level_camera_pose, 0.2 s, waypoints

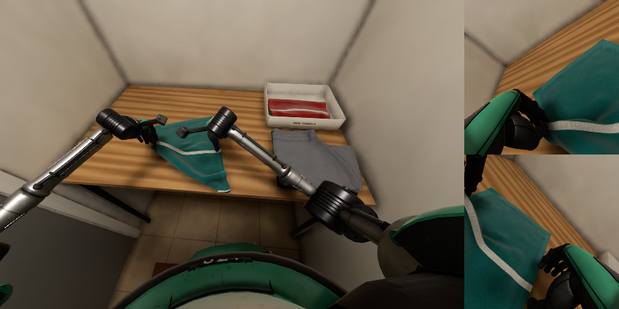R -70 451 396, -1 100 4, -25 -4 97, 52, tips 14 14 124, 21 80 125, 4 81 126, -13 81 122, -28 83 109. L -309 454 404, -2 100 4, 27 4 -96, 0, tips 15 -46 122, 21 -58 126, 5 -55 125, -13 -50 121, -28 -52 109. Base. Head -7 49. Camera 529, -1 80 60, 100 1 0
R483613349499600504475496597052t500500500i500500500m500500500r500500500l500500500 L423614351498600504527504404000t500500500i500500500m500500500r500500500l500500500 B500500500 E500500

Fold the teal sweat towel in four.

R482616350499600504475496597052 Lt505468480i498525488m501511494
